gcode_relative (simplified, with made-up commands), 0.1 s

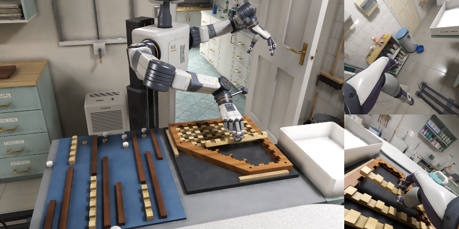R 577 -232 78, 25 -16 -95, 70 -65 30, 13, tips 15 34 124, 24 62 125, 7 62 125, -10 42 56, -22 41 51. L 450 299 279, 1 0 -100, -96 -30 0, 96, tips 15 12 123, 21 -106 124, 4 -106 125, -13 -107 122, -28 -104 102. Base. Camera 921 -1163 700, -51 72 -48, 81 58 1

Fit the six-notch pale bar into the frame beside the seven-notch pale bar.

T1 G91 G1 X-0.6 Y0.9 Z-2.2 A0.0 B0.0 C0.0 S0.0
